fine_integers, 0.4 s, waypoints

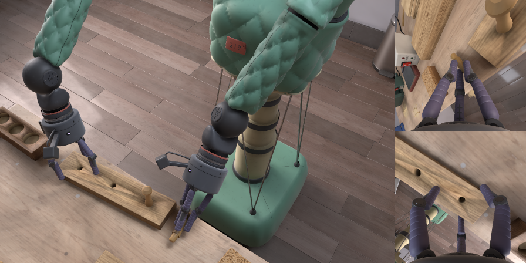R 728 -141 902, 13 30 -95, 92 -38 0, 84. L 709 149 912, 71 1 -70, -31 -89 -33, 15. Camera 1011 397 1642, -55 -38 -75, -58 82 0
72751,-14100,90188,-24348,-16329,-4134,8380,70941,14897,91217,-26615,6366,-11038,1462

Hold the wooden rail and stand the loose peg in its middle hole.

72698,-14059,90115,-24316,-16331,-4291,6193,70893,13367,95924,-28222,-57,-11242,9
